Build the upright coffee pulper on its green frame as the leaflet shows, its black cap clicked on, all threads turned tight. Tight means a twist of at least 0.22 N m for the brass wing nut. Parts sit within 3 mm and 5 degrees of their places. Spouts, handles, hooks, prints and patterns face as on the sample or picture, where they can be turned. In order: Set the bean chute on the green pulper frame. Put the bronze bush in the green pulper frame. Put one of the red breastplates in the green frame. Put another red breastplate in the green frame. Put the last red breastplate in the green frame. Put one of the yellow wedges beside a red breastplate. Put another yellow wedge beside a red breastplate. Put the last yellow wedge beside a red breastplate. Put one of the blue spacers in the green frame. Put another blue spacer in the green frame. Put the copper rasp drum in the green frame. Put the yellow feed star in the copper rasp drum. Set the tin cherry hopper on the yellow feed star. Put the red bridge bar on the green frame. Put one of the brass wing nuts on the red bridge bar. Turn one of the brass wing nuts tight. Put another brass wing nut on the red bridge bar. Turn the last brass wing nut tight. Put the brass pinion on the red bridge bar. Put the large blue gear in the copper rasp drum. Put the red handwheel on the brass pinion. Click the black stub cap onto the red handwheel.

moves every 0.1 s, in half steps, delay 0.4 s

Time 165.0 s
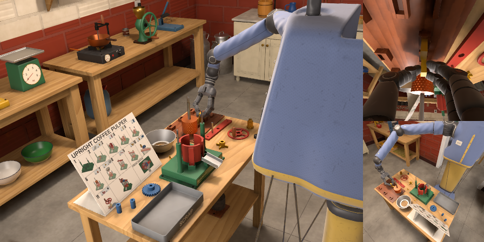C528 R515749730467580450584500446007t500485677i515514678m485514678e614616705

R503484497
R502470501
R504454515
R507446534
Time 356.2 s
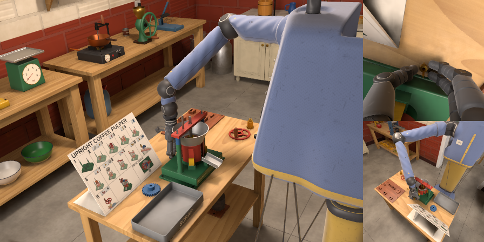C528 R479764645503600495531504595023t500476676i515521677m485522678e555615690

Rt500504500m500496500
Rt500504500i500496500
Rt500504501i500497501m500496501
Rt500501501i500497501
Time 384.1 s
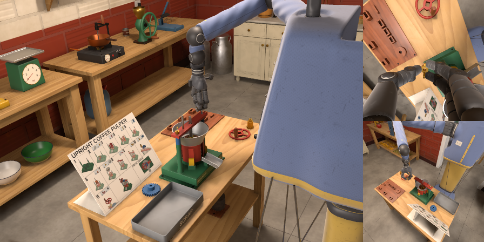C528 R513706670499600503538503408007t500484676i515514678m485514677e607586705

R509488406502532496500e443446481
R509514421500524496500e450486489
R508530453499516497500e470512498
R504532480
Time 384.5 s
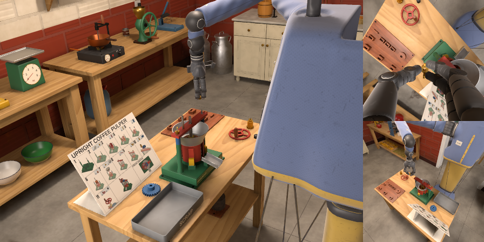C528 R514687659502600505509504401007t500484676i515514678m485514677e604574703

R502522495498504499500
R502510496
R500500496
hold
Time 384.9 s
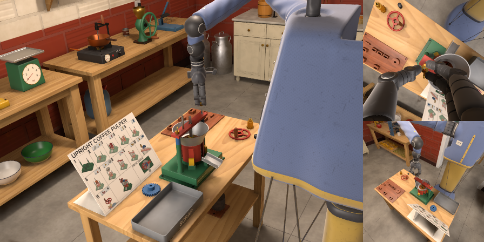C528 R515691646505600505493505400007t500484676i515514678m485514677e593567700

hold
hold
R501498498
R501500498
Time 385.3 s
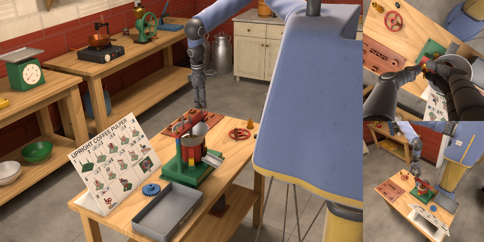C528 R515693646505600504492505400007t500484676i515514678m485514677e592569700

hold
hold
hold
R501502494502500501500
R501508494502502501500
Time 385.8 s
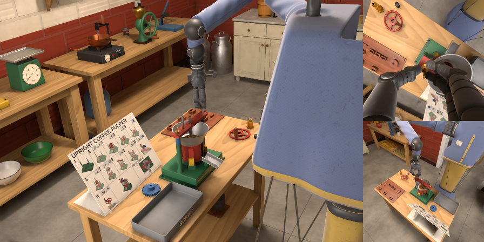C528 R515693646505600504492505400007t500484676i515514678m485514677e592569700

R501512494
R502510496
R502508496
R501506498
hold
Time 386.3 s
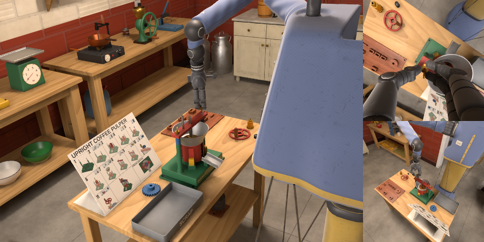C528 R515695645505600505492505400007t500484676i515514678m485514677e591570700

R500500496
hold
hold
R501498498
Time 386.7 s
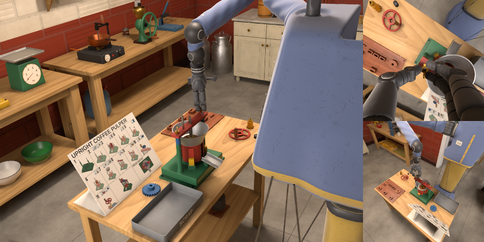C528 R515697645505600505491505401007t500484676i515514678m485514677e590571700

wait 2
R502498496502500501500
R502498496503500503500
R500500496502500505500
R502500496502500505500
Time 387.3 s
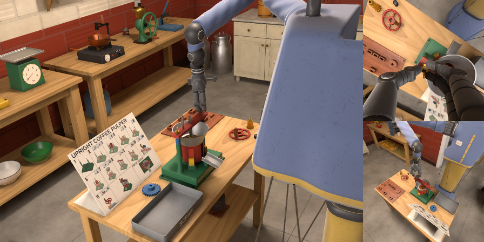C528 R515698645505600505491505400007t500484676i515514678m485514677e590571700

R502504496503500503500
R502508496
R499506497502500501500
R499502497
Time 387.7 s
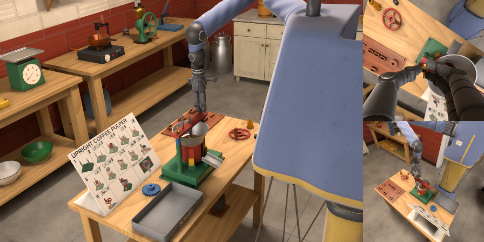C528 R515698645503600506491506401007t500484676i515514678m485514677e591572701

hold
hold
Rt500506498i500495498m500496499
Rt500502499i500498499m500499499
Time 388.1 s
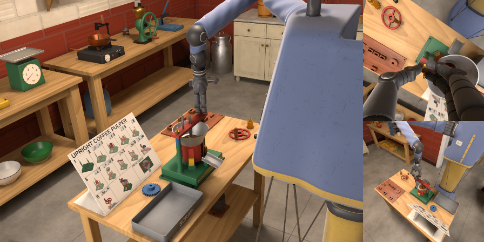C528 R515700645502600507491507401007t500484676i515514678m485514677e591573701

Rt500499500i500501500m500501500
Rt500498500i500502500m500502500
Rt500497500i500503500m500503500
Rt500496500i500504500m500504500
Rt500492500i500509500m500508500
R502498496t500494500i500510500
Ri500506500
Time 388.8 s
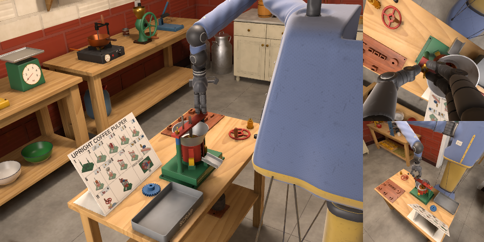C528 R515700645501600507491508401011t500482676i515515678m485516678e591573701

Ri500502500
R501496498497498501500t500495500i500504500m500505500
R498488495491492500500t500493500i500505500m500507500
R497480492487482501500e540500509
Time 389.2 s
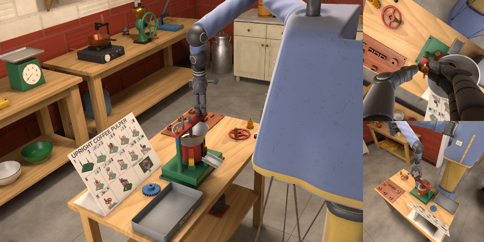C528 R515700645501600508491508401024t500476676i515523678m485522677e591573701

R493480495488468501500i500503500e531496505
R489484495496456500500e510494502
R483486488500448500500e490494498
R482490477500446500500e477492492
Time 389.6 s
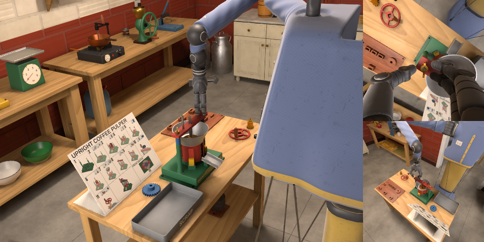C528 R515699645501600503495503400036t500470676i515528678m485528678e593573701

R488494468500446500500e474492491
R497496462500452500500
R511498459500460500500
R521502461500472500500
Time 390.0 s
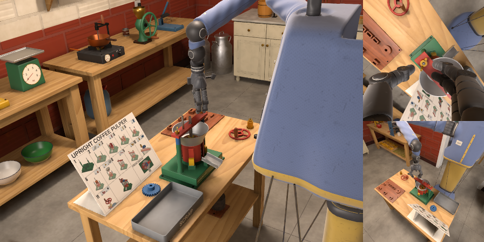C528 R512696643500600500528500404040t500468676i515530678m485531678e594571701

R526504472500486500500
R524504485
R512502503
R498500514
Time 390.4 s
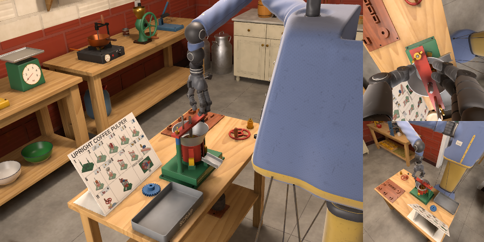C528 R512696636500600500557500418040t500468676i515530678m485531678e589570700

R491500525
R494498533e525502507
R510498537e542504510
R527498534e557508514
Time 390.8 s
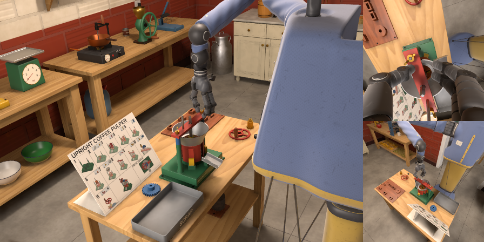C528 R516697634500600500560500420040t500468676i515530678m485531678e590571700

R544498519t500497501e558512512
R549498502
R534498493
hold
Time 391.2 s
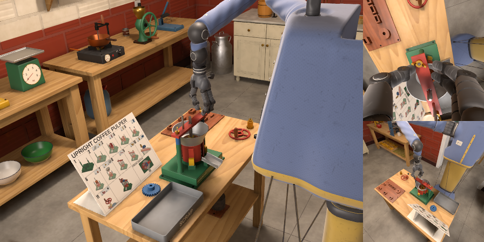C528 R516697642500600500560499420039t500469676i515530678m485531678e594571701

Rt500502499
Rt500503499
R503498493t500504499
R512498477
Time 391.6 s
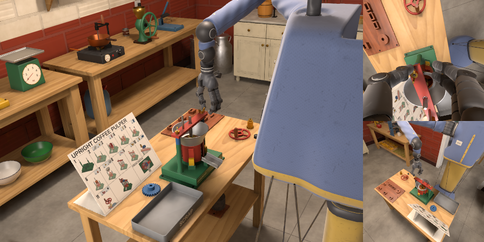C528 R524697643500600500560500420043t500465677i515530678m485531678e603573703

R520496461t500504499
R507496450t500505499
R490498449e458494492
R467500461e451492492
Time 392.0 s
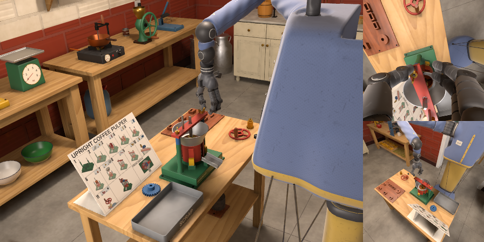C528 R524698643500600500560500420042t500466677i515530678m485531678e603572703

R455498478e457494490
R454498501
R460498522t500499501
R478498540t500497501
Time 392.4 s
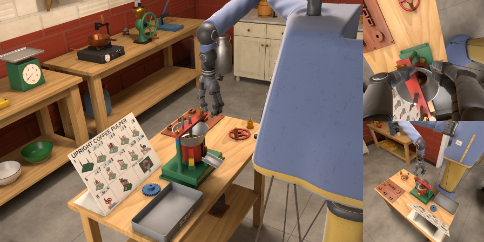C528 R524698634500600500560500420038t500470676i515530678m485531678e597572702

R498498545t500496501
R519498541t500494501
R535498531t500494501
R546496509t500495501e552506510
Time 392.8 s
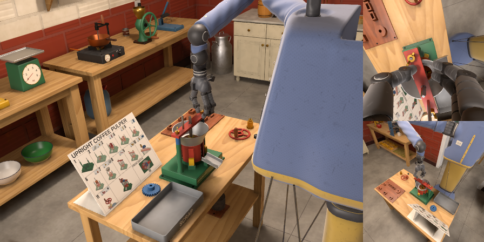C528 R515698635501600500560499420035t500473676i515530678m485531678e589570700

R549498489t500498501e541502507
R539498467
R523498453t500503500
R498496449
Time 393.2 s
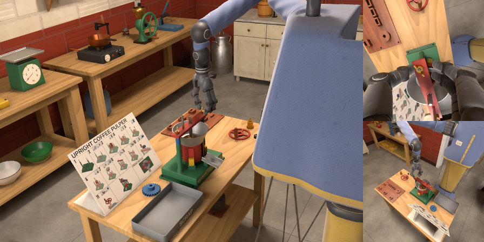C528 R519698644500600499560500420042t500467677i515530678m485531678e598572702

R480498452t500506499
R460498467
R453498488t500503499e462496492
R454498510e482496496
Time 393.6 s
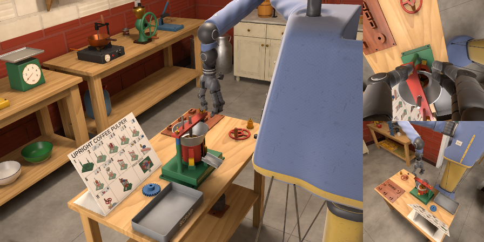C528 R526698637500600500560500420045t500463678i515530678m485531678e601572702

R464498528
R486498542t500497500
R505498548
R527498538t500495500
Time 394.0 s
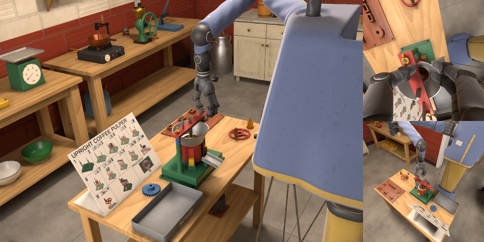C528 R518698633501600500560500420037t500471676i515530678m485531678e590571700

R542498523t500496501
R548498499t500497501e547504508
R546498479
R530498461t500501500
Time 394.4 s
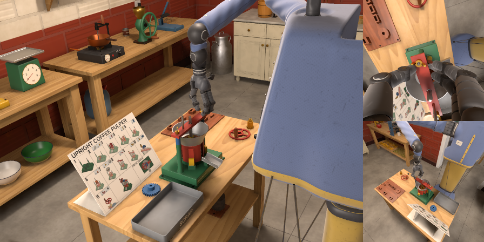C528 R515698641500600499560499420038t500470676i515530678m485531678e594571701

R514498449
R491498450t500504499
R473498457t500505499
R457498474t500505499
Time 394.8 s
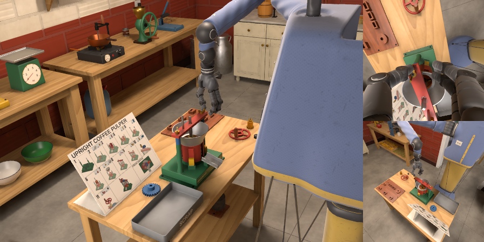C528 R524698642500600500560500420044t500464677i515530678m485531678e602572703

R450498495e467496494
R456498520e490498498
R471498535t500498501e514502504
R494498543e537508510
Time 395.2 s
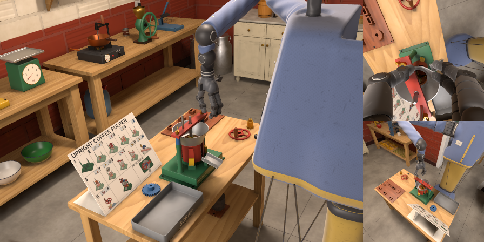C528 R522698633500600500560500420040t500468676i515530678m485531678e595572701

R514498543t500496501e553510514
R534498532t500496501e556510512
R546498516t500496501
R547498492
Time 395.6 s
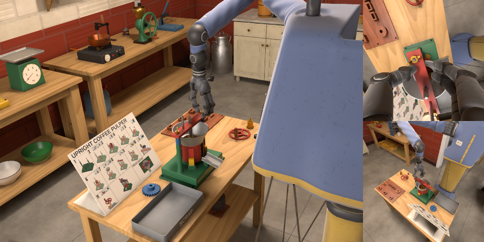C528 R514698637501600500560499420036t500472676i515530678m485531678e590571700

R542498470
R525500454
R506500448t500503499
R482502453t500504499
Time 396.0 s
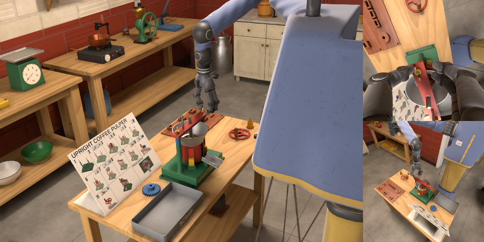C528 R521699643500600500560500420042t500466677i515530678m485531678e600572702

R464502462t500504499e448494490
R455502487e462494492
R456500507t500501500
R469500521t500499500
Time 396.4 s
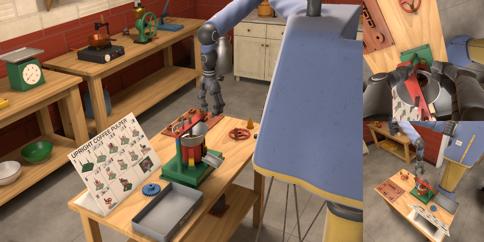C528 R525699635500600500560500420043t500466677i515530678m485531678e599573702

R483498529
R498498530t500496501
R507498525
R513498519t500494501
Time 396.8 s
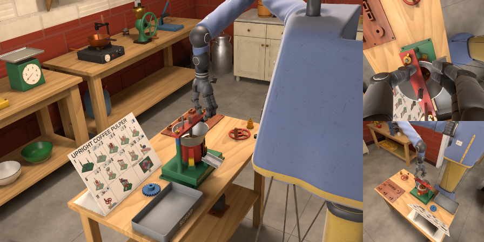C528 R516700634501600500560500420037t500471676i515530678m485531678e589571700

R516498514t500495501
R519498511t500494501
R521498512
R524500511t500494501
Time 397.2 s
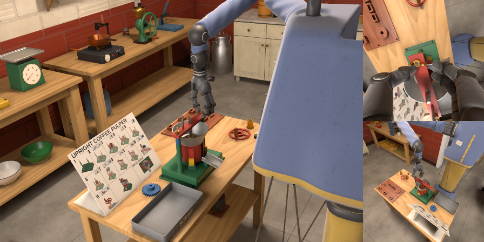C528 R516700639500600500560500420037t500471676i515530678m485531678e592572701

R525500509t500496501
R525500507
R523500503t500502500
R519500502t500505499
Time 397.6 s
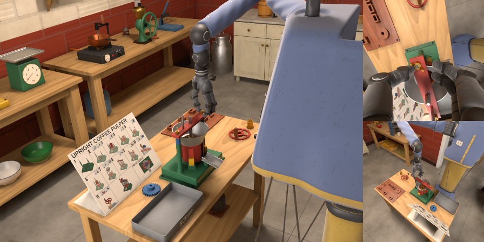C528 R517699641500600499561500421041t500467677i515530678m485531678e596573702

Rt500510499
Rt500513498
Rt500515498
Rt500516497
